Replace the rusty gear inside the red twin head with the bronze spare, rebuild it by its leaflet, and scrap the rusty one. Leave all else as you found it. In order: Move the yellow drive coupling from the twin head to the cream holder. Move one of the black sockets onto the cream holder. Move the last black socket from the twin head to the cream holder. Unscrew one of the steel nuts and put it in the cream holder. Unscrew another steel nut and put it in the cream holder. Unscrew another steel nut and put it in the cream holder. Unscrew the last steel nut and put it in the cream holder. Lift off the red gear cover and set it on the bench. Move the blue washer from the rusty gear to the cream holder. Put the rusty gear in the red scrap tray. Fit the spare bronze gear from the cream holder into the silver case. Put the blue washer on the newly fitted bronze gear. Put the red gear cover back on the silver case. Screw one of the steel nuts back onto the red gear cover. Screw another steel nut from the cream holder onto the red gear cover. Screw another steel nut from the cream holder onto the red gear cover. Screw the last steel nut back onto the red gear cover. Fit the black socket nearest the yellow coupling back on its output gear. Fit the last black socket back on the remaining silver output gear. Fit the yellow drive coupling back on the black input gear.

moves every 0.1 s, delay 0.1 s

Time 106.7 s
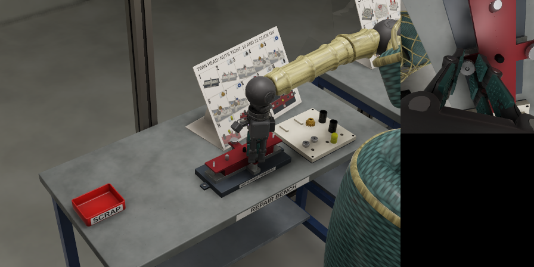C536 R538773597500600501489499599027e643704657

R500499500500500500500
R500499499500501500500
R500500499500517500500e500499500
R500500500500537500500
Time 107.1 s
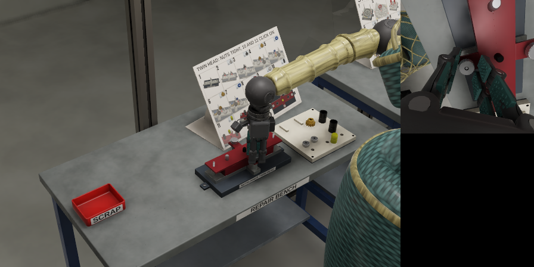C536 R539773597500600501493499600030e643704657

R500500500500548500500e500495499
R500500499500550500500e500495499
R499500499501550500500e498495499
R499499500501550501500
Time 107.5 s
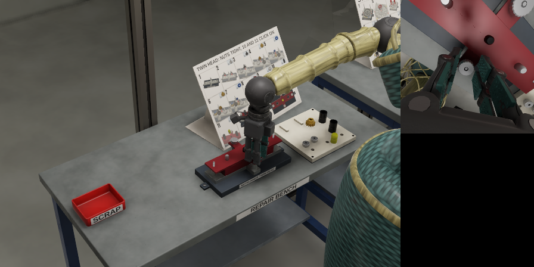C536 R539773597500600501560499580030e643702657

R500499499500550501500e500494498
R500500499500550500500e499496499
R500500500500550500500
R500500500500550500500e500493498
